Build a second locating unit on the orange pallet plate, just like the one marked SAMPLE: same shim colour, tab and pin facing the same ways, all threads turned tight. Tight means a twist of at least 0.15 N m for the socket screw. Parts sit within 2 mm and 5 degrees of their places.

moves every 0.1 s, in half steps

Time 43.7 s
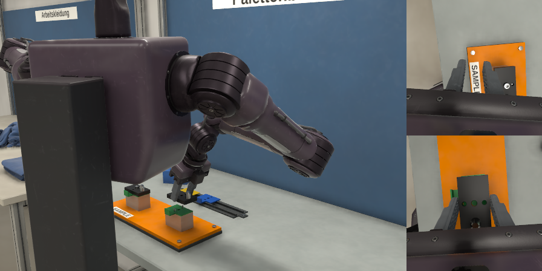C514 R480622564470589533574500567048e557570492 L419613606480593532585500553027e367516574

R484520516
R489520509
R497518502500500500500
R501516497
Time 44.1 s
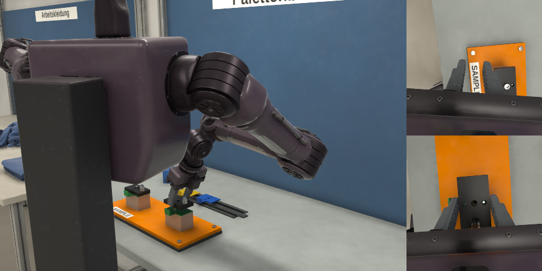C514 R478627567470590533574500567048e554572494 L418613606480593532585500553027e367516574

R503514496
R503512496
R501510497
R501510497
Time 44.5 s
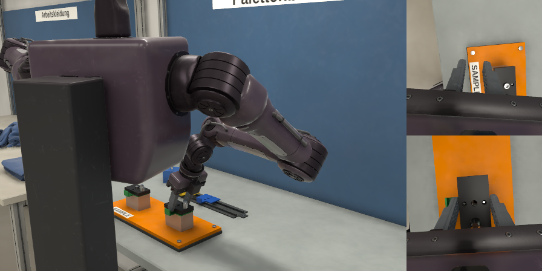C514 R478631566470590533574500567048e554573493 L418613606480593532585500553027e367516574

hold
hold
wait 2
R500500496500500500510
R500500496500500500507
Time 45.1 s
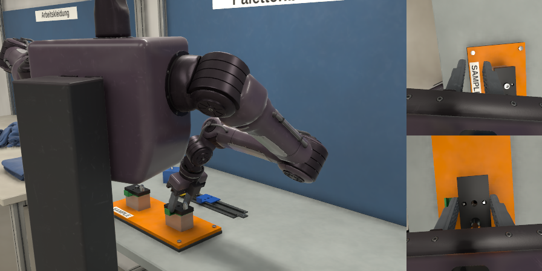C514 R478631566470589533574500567048e554573493 L418613606480593532585500553027e367516574

hold
hold
hold
hold
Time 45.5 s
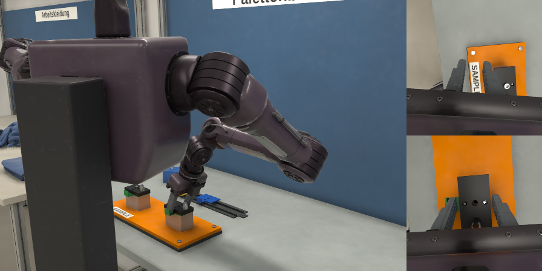C514 R478631566470589533574500567055e554573492 L418613606480593532585500553027e367516574

hold
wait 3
R504490495
R507478492
R511466487
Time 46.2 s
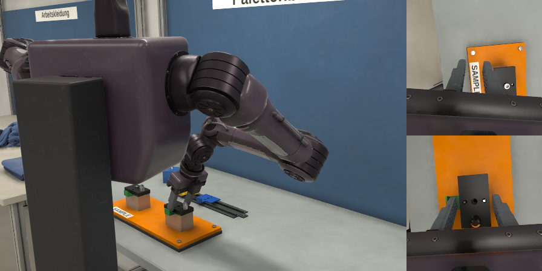C514 R478629566470590533574500567055e555572493 L418613606480593532585500553027e367516574

R515454482
R515450482
R514456483e519468510
R509470488e518468511
